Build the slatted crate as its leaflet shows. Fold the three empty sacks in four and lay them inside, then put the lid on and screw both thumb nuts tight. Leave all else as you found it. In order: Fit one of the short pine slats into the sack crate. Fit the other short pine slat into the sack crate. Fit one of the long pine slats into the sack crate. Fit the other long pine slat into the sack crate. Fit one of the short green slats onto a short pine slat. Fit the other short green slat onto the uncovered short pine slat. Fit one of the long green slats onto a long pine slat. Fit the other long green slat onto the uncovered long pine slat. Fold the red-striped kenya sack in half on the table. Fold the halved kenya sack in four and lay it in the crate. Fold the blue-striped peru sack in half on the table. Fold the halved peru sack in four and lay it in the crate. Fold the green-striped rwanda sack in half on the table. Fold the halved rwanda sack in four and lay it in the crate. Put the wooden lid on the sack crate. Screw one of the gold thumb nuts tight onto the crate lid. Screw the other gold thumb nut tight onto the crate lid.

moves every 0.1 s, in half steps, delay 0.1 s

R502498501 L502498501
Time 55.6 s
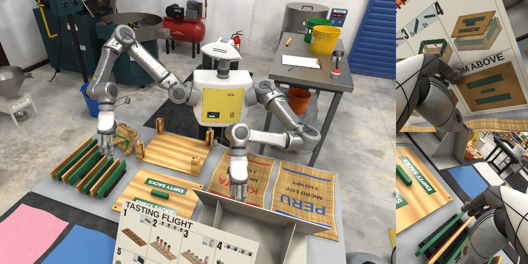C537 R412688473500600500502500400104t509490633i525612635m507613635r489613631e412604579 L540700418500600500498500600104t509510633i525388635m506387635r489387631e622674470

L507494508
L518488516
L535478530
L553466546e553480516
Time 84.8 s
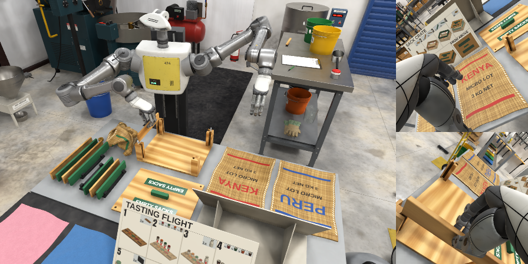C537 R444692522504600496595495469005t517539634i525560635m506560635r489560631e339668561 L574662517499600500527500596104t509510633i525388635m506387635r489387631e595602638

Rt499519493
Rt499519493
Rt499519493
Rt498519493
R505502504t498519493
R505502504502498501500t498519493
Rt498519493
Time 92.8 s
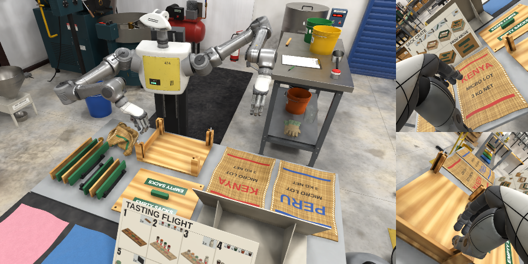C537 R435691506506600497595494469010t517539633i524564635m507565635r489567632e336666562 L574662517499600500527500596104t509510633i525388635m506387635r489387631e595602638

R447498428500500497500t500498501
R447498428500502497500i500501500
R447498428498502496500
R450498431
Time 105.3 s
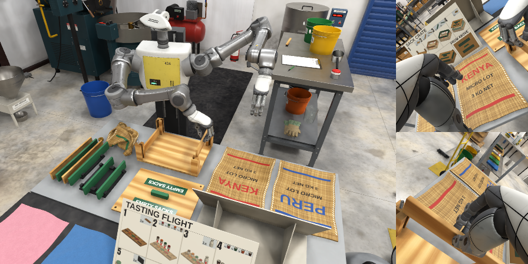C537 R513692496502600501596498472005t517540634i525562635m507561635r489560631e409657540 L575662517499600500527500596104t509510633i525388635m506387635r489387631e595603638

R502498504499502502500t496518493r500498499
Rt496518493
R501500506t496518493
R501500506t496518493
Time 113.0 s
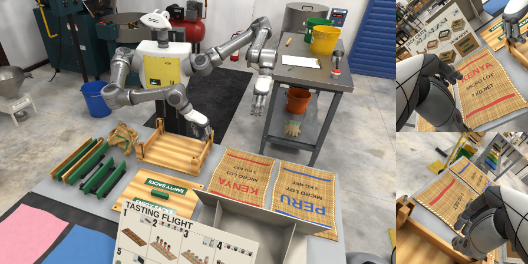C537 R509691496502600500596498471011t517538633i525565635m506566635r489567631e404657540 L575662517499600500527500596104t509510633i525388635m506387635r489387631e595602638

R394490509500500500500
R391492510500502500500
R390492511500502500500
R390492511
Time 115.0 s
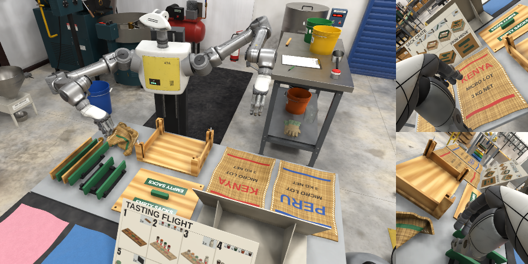C537 R395689497511599497594489467014t516535634i525566635m506566636r489566631e319662580 L574662517499600500527500596104t509510633i525388635m506387635r489387631e595602638

R394518486498502499500e509518492
R394518486500502497500
R399522487498502499500
R404530487498502499500
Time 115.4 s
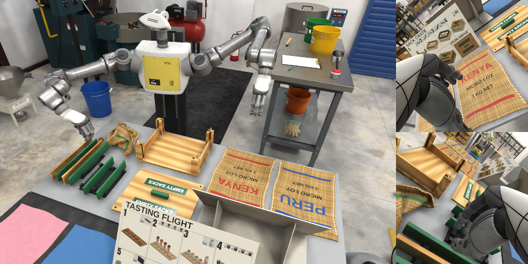C537 R375693494513599496593487466014t516535634i525566635m506566636r489566631e313662588 L574662517499600500527500596104t509510633i525388635m506387635r489387631e595602638

R414542487497502500500
R429550488497500500500
R451550492
R472546496
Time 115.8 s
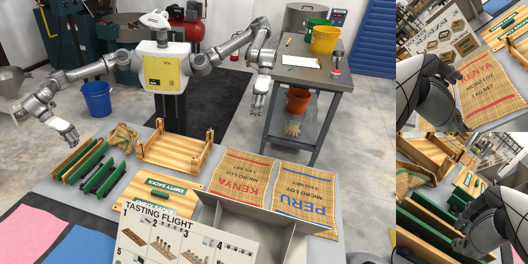C537 R356702491514599495593485466014t516535634i525566635m506566636r489566631e312665591 L574662517499600500527500596104t509510633i525388635m506387635r489387631e595602638

R490540500
R502532501
R506522505
R506512505
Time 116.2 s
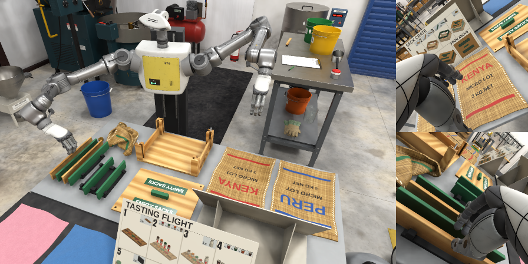C537 R353711490513599495593486466014t516535634i525566635m506566636r489566631e313669591 L574662517499600500527500596104t509510633i525388635m506387635r489387631e595602638

R508504503
hold
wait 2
R508498506
R508500506497498500500
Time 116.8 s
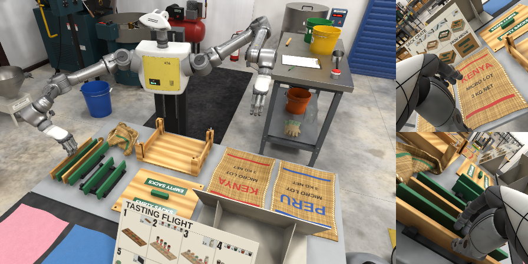C537 R352713490513599495593486465014t516535634i525566635m506566636r489566631e313670591 L574662517499600500527500596104t509510633i525388635m506387635r489387631e595602638

R508504506
R509508505
R509510505e538514444
R506510505
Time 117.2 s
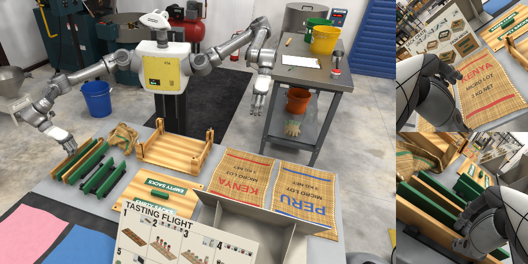C537 R352714490513599495593486466014t516535634i525566635m506566636r489566631e313671592 L574662517499600500527500596104t509510633i525388635m506387635r489387631e595602638

R504506505
R505504506
hold
R506500505
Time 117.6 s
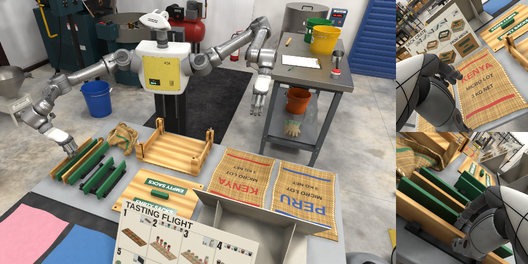C537 R352716490513599495593486465014t516535634i525566635m506566636r489566631e313671592 L574662517499600500527500596104t509510633i525388635m506387635r489387631e595602638

R506500505
hold
hold
R508496506
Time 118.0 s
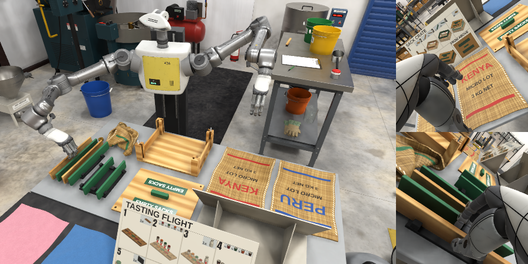C537 R351717490513599495593486465014t516535634i525566635m506566636r489566631e313671592 L574662517499600500527500596104t509510633i525388635m506387635r489387631e595602638

hold
hold
Rt500501500m500497499r500498500
Rt501504500i500496500m500494499r500495500
Rm500497499r500495500
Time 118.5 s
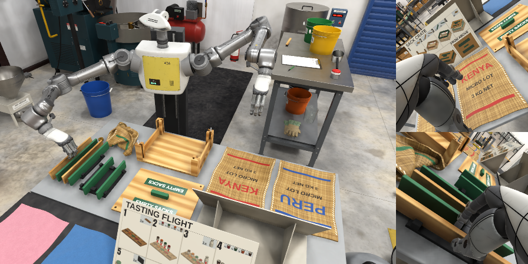C537 R351717490513599495593486465013t516536634i525566635m507565636r489565631e313671592 L574662517499600500527500596104t509510633i525388635m506387635r489387631e595602638

Rt501504500i500496500m500500499r500499500
Rt501504500i500501500
Rt500502500i500502500
Rt500506497i499495498m500497499r500497499
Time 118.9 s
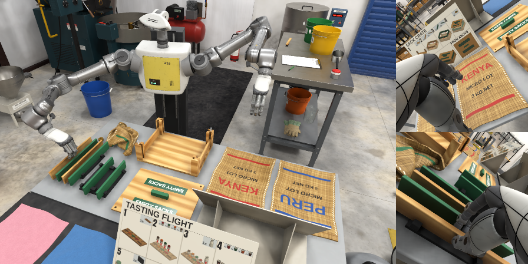C537 R351717490513599495593486466008t517540634i525564636m507565635r489564632e313671592 L574662517499600500527500596104t509510633i525388635m506387635r489387631e595602638

Rt501514494i498489496m500494498r500496498
Rt502520492i498485495m500492497r500495498
Rt501519493
Rt501519493i498488496
Rt501519493m499494498
Rt501519493
Rt501519493
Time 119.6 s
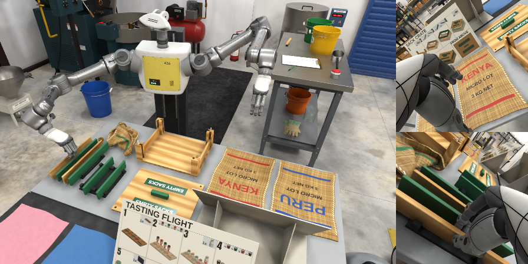C537 R352717490513599495593486466005t517542633i524563635m507563635r489563631e313671592 L574662517499600500527500596104t509510633i525388635m506387635r489387631e595602638

Rt501518492
R509494505t501518492
R509490505t501518492
R509484505t501519492
R509478505t501519493r500497499
R509474505t501519493
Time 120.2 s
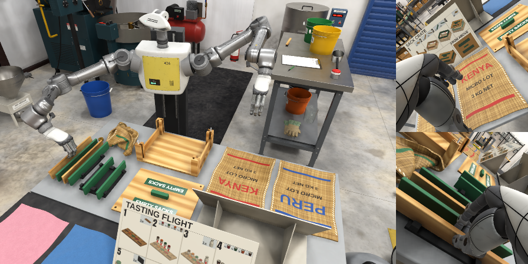C537 R352716490513599495593486466005t517541633i524562635m506563635r489563631e313671592 L574662517499600500527500596104t509510633i525388635m506387635r489387631e595602638

R509468505t501519493
R508460506t500519493
R508448506t500519492
R508440506t500519492i499488495
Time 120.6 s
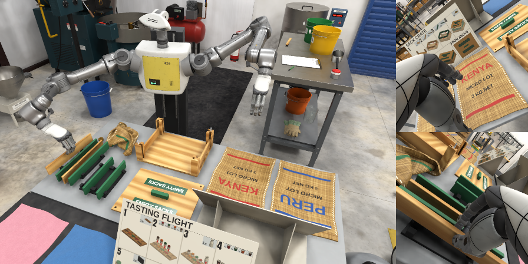C537 R352709490513599495593486465005t517541634i524562635m506562635r489562631e313668592 L574662517499600500527500596104t509510633i525388635m506387635r489387631e595602638

R511436506497500500500t500519492
R519438505499504502500t500519492
R536448505500512503500t500519493
R558456504502520504500t500519493e531490443
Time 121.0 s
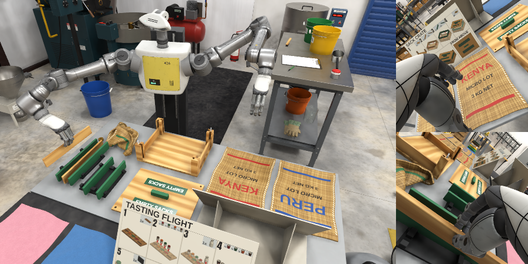C537 R353697490512599495592487463005t517541633i524562635m506562635r489562631e312663591 L574662517499600500527500596104t509510633i525388635m506387635r489387631e595602638

R573464504504528505500t500519493
R579464503505530506500t500519493
R579466503505532506500t500519492
R580468501504532505500t499519492
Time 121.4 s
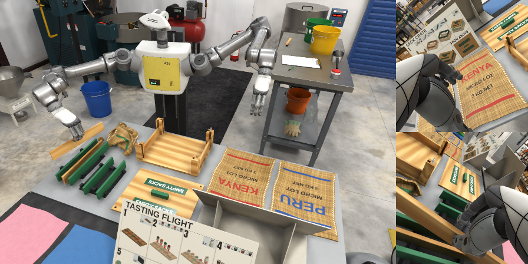C537 R368689490506600497583493445005t517541634i524562635m506562635r489562631e312658591 L574662517499600500527500596104t509510633i525388635m506387635r489387631e595603638

R582468502504532505500t499519492
R582470502504530505500t499519493
R583476501502530504500t499519493
R584484499502532501500t499519493
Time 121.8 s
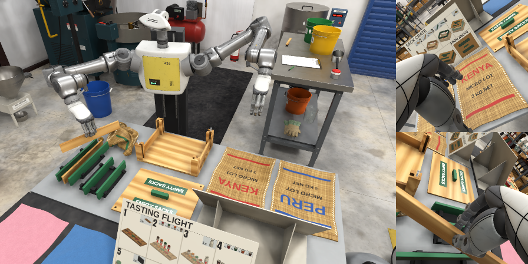C537 R385683490501600499569499428005t517541633i524562635m506562635r489562631e315654584 L574662517499600500528500596104t509510633i525388635m506387635r489387631e595603638

R585490498502532501500t499519492m500494497
R585496498500532500500t499519492
R586498496498532499500t499519492
R586500496498532499500t499519493
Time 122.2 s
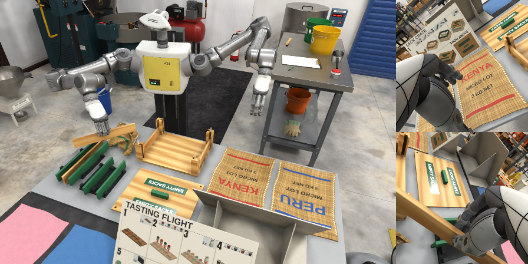C537 R402682489500600500550500414005t517541633i524562635m507562635r489562631e323654574 L574662517500600500528500596104t509510633i525388635m506387635r489387631e595603638

R586500496498532499500t499519493r500499500
R588500497498532499500t499519493e588512426
R588500497500532500500t499519493r500498500e592510430
R588498497500532500500t498519493i499489496
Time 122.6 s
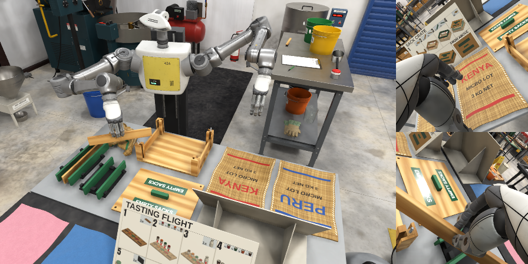C537 R420682487500600499529499404005t517541634i524562635m507562635r489562631e335656562 L574662517500600500528500596104t509510633i525388635m506387635r489387631e595603638

R588500497500532500500t498519492r500497499
R588500497497532500500t498519492
R586500496497532500500t498519492
R587500499500530500500t498519493
